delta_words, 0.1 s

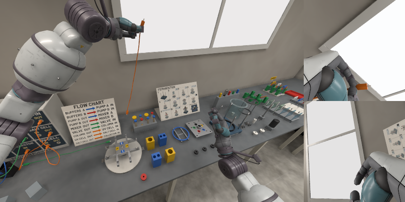R 284 344 395, -57 -79 24, 31 6 95, 6, tips 24 39 133, 26 78 135, 8 54 93. L -44 32 598, 89 13 44, 46 -21 -86, 0, tips 24 -48 133, 28 -64 136, 9 -54 88. Base. Camera 1537, 0 58 82, 100 0 0

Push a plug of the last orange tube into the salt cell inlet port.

R right 0 tipaway 0 open 1t500500500i501501500m500500500 L right 10 down 8 near 43 ccw 1 tipright 5 open 1t501496499i501505497m500500500 B500500500
